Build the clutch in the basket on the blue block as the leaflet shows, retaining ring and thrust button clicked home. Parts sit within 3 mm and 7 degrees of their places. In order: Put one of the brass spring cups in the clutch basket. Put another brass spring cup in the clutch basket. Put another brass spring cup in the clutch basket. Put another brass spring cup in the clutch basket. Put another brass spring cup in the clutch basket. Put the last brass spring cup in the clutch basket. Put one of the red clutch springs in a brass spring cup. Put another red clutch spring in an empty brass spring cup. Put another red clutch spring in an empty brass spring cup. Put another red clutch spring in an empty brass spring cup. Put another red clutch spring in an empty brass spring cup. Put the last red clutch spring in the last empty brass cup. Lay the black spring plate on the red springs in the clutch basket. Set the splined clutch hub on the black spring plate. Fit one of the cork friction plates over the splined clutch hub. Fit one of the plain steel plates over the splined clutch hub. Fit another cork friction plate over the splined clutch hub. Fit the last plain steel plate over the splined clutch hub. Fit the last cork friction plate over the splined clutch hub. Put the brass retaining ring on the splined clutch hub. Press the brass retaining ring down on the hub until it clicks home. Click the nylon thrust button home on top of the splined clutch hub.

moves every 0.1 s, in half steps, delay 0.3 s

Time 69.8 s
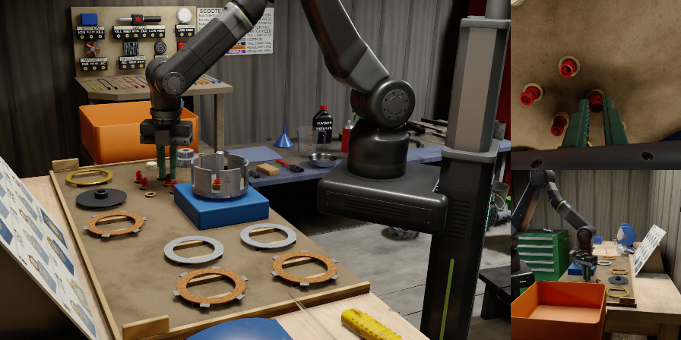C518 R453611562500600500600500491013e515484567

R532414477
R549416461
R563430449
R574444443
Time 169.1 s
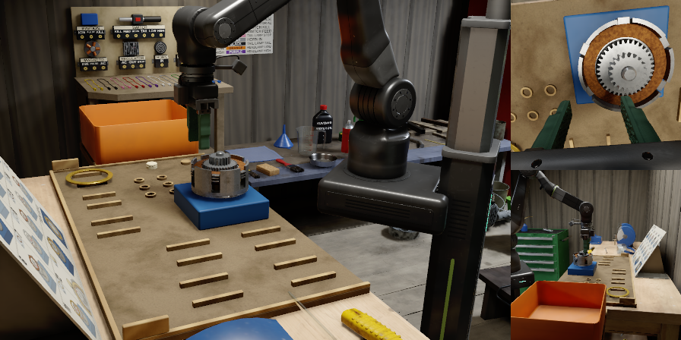C518 R471583533501600500542500409054e543470563

R409534551
R409534551
R411532550
R411532550
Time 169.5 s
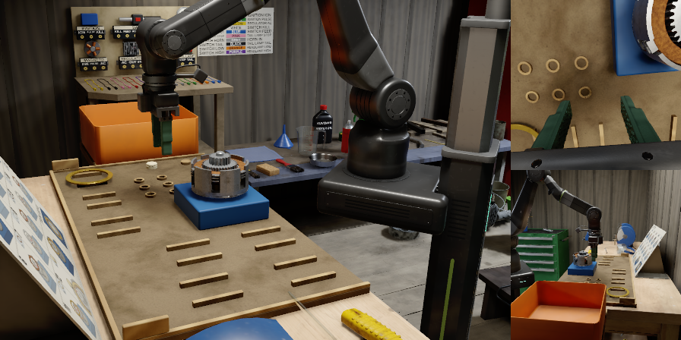C518 R451590544501600500542500409054e527478563

R409530551
R409528551
R409524551500498502500
R412518548
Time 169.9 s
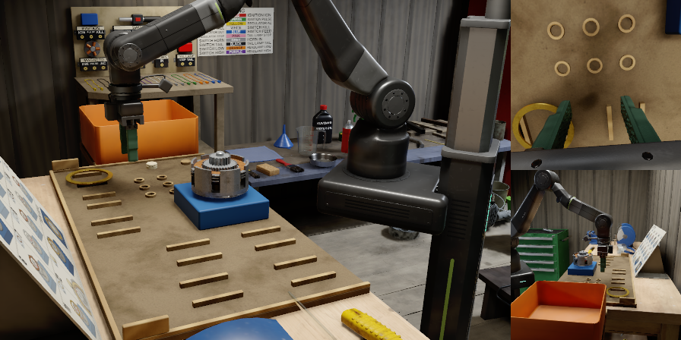C518 R431597555501600500542500409054e511488565

R427512541
R447506530
R475500516
hold
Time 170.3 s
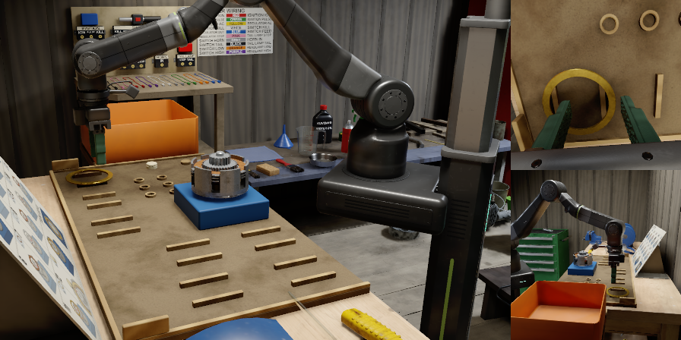C518 R411602565501600500543500410054e496502568

R502496502
hold
R502502502
R504512501
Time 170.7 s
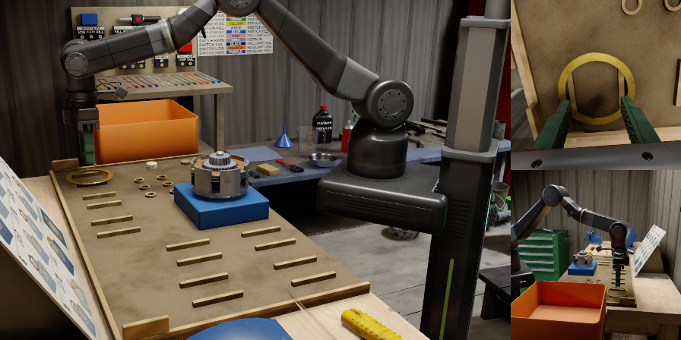C518 R406603568500600500543500410054e491508570

R504524499
R504530499
R504530499
R504524501
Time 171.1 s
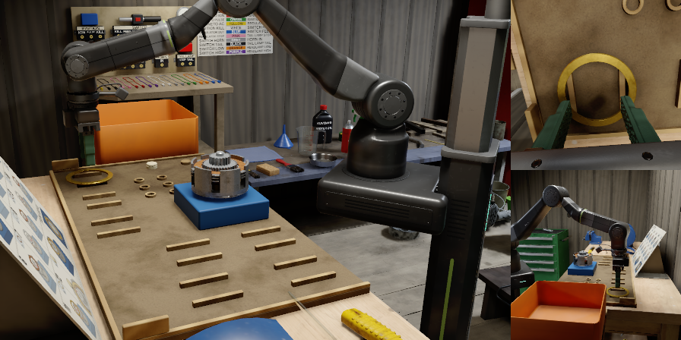C518 R406605568500600500543500410054e491508570

R502520502
R502516502
R502512502500500500512
hold
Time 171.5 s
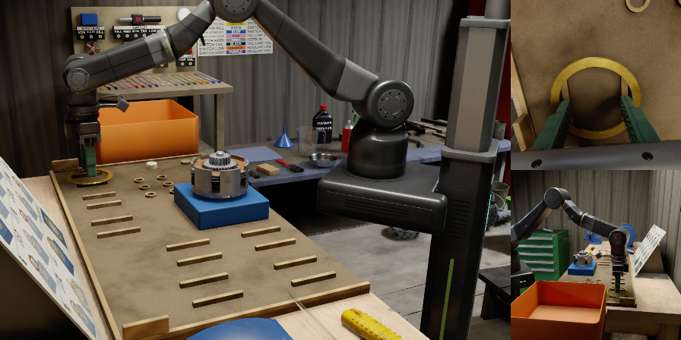C518 R406611568500600500543500410054e490511570

hold
R502498500
hold
hold
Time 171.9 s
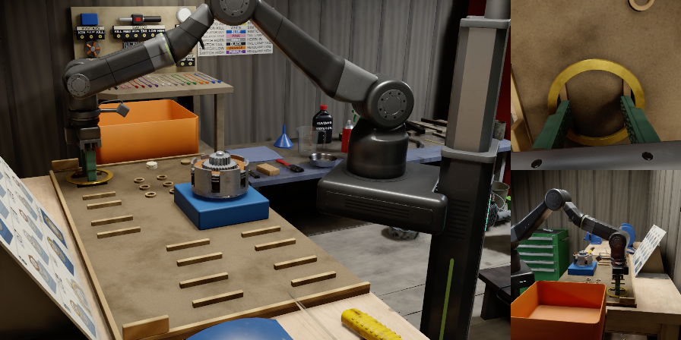C518 R406614568500600500543500410054e489512570

hold
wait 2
R504478499
R512454497
R530434487
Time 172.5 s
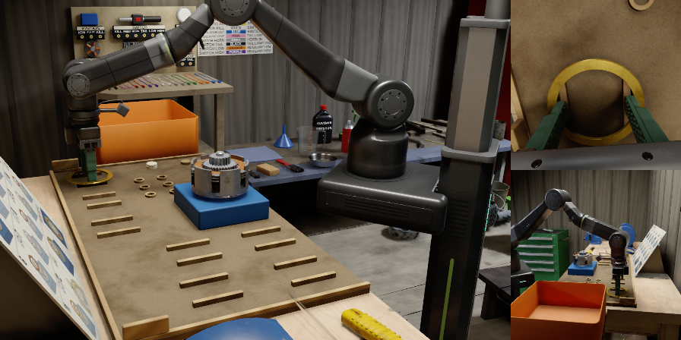C518 R406614568500600500543500410064e489512570

R552430474
R570436464
R581444460
R585452457
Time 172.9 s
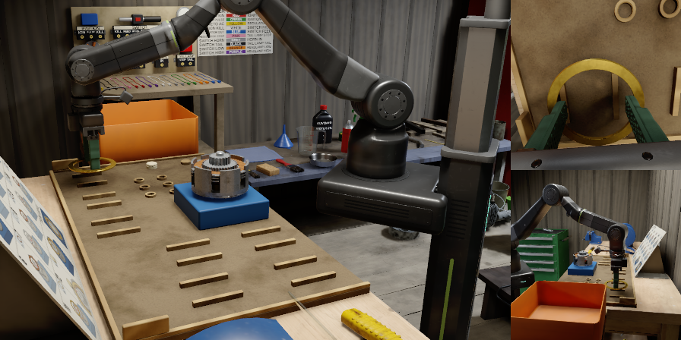C518 R410604566500600500543500410064e493506569

R586458455
R588464454
R591468456
R593470455
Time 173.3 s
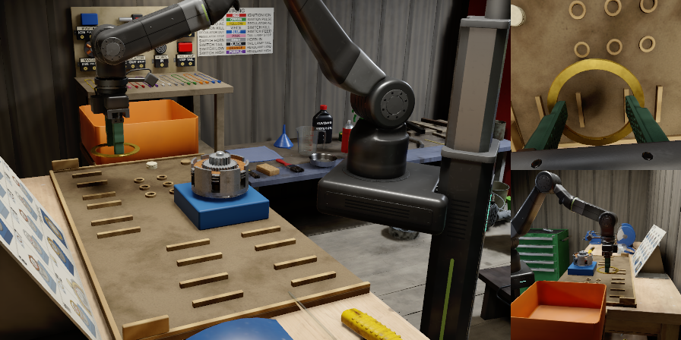C518 R427593557500600500543500410064e507491567

R592472453
R592476451
R592480453
R592482453
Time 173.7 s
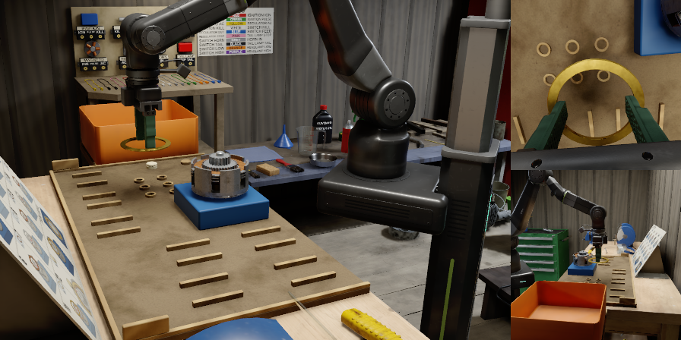C518 R446586547500600500543500410064e522480564

R594484453
R592488453
R589492456
R572496464
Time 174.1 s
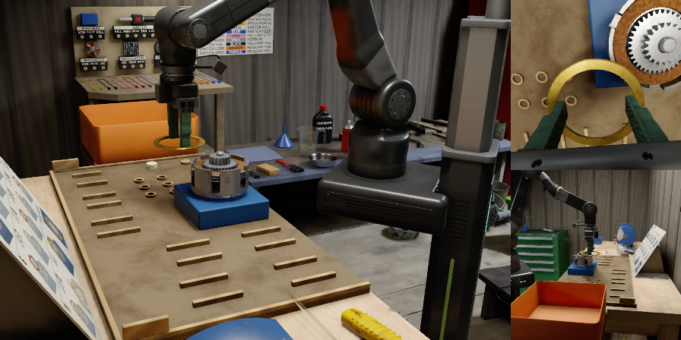C518 R466583536500600500543500410064e536473563

R552500474
R528500486
hold
hold
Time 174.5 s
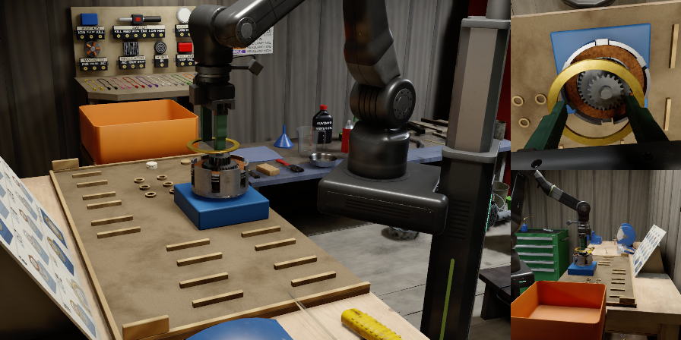C518 R483581527500600500543501410064e548468563

hold
hold
R502512502
R502526502
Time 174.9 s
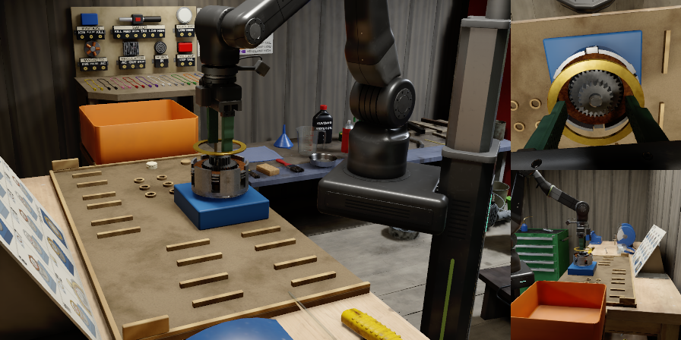C518 R485582526500600500543500410064e550468563

R502530502
R501526504
R501520504
R500514502
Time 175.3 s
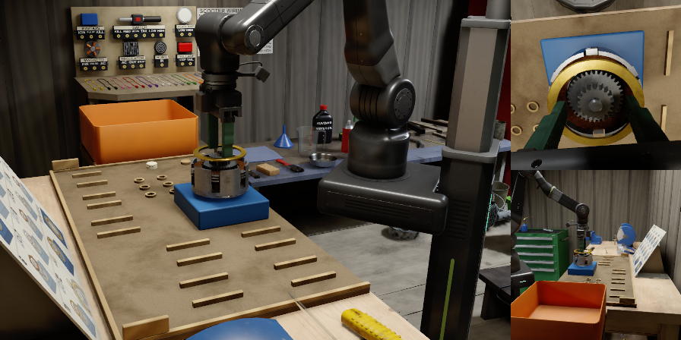C518 R485585526500600500543500410064e548469562

R502506500
R502502502
hold
R500498502500500500493
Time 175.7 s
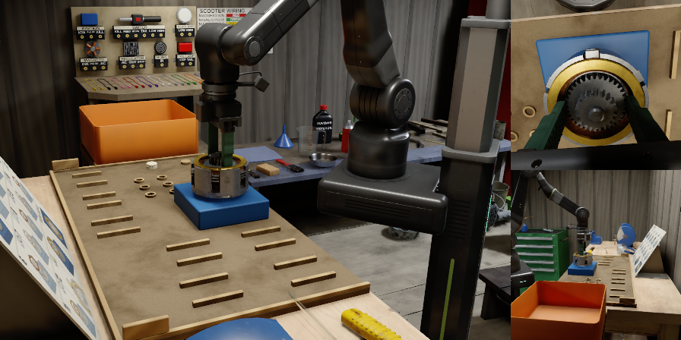C518 R485590526500600500543500410064e546470560

hold
hold
R502498502500500500504
hold
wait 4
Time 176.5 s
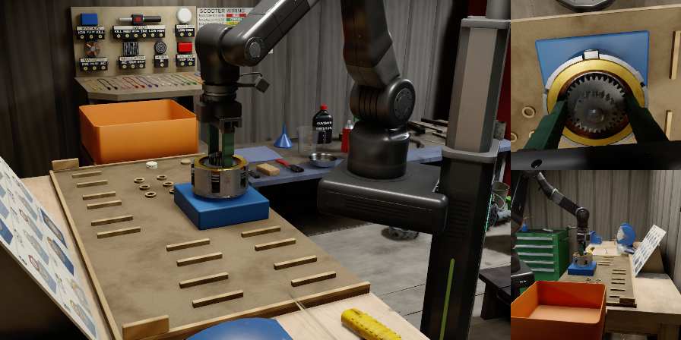C518 R485590526500600500543500410064e546470560

R500500502
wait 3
R500494502
R500492502500500500523
hold
hold
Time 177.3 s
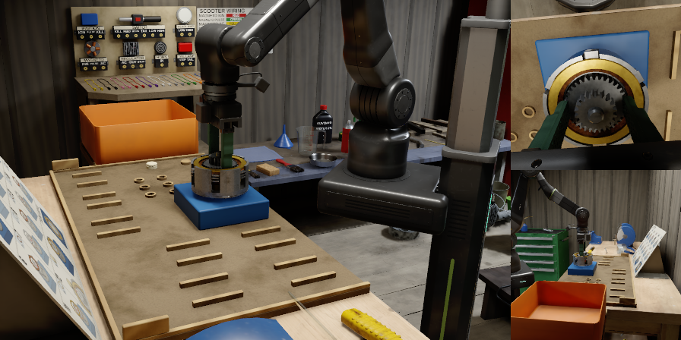C518 R485590526500600500543500410058e546470560

hold
hold
hold
hold
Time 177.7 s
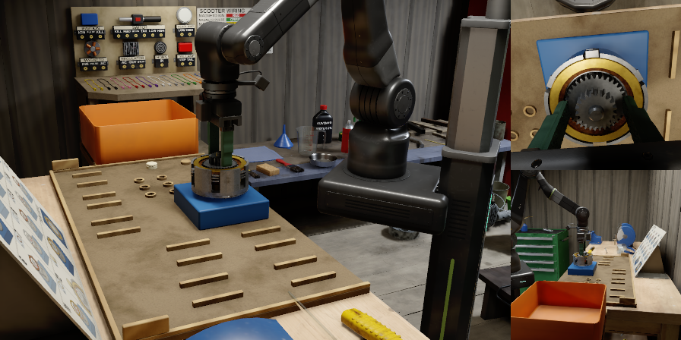C518 R485589526500600500543500410068e546470560

R502502502
R502506502
R500506502
hold
hold
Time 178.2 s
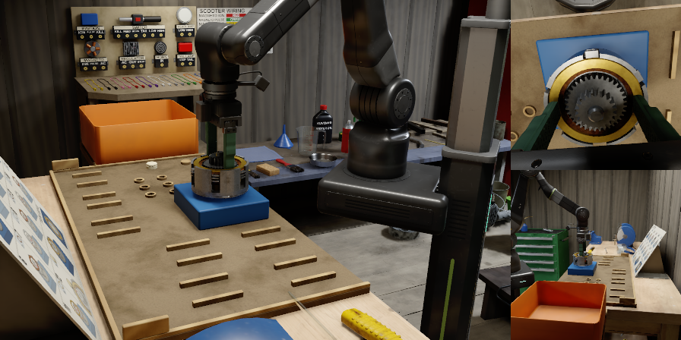C518 R485589526500600500543500410081e546470560

R500508502
R500514502
R500520502
R500524502
R500524502500500500500
hold
